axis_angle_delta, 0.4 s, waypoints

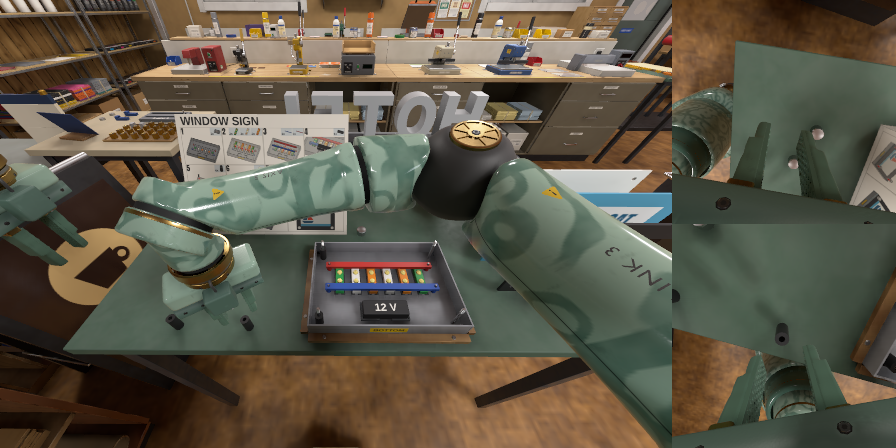R 350 166 84, 0 0 -100, 50 -86 0, 36. L 406 429 175, 0 0 -100, 100 -8 0, 26. Base. Head 0 44. Camera 180 1 450, 72 0 -69, 0 -100 0

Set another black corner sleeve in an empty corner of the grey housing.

right position: 0.1 0.5 -0.8; rotation: 0.64 -0.71 -0.28 0.4
left position: 0.1 1.0 -0.1; rotation: 0.24 -0.03 0.97 1.9
base: 0.0 0.0 0.0
